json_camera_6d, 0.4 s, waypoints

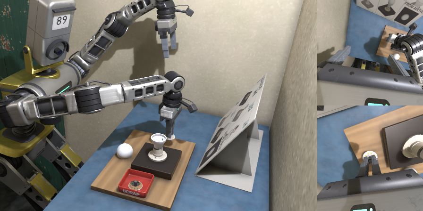R 41 102 1145, -5 89 46, -38 41 -83, 10. L 44 -212 1167, 11 90 42, -27 43 -86, 110. Base. Camera 688, 5 -89 -46
{"right": {"position": [0.041, 0.102, 1.145], "rotation": [0.925, 0.216, -0.312, -0.376, 0.408, -0.832], "gripper": 0.010}, "left": {"position": [0.044, -0.212, 1.167], "rotation": [0.957, 0.013, -0.289, -0.266, 0.434, -0.861], "gripper": 0.110}, "base": [0.000, 0.000, 0.000]}

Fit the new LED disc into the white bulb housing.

{"right": {"position": [0.040, 0.052, 1.105], "rotation": [0.632, 0.385, -0.673, -0.774, 0.254, -0.580], "gripper": 0.000}, "left": {"position": [0.044, -0.212, 1.167], "rotation": [0.957, 0.013, -0.289, -0.266, 0.434, -0.861], "gripper": 0.110}, "base": [0.000, 0.000, 0.000]}
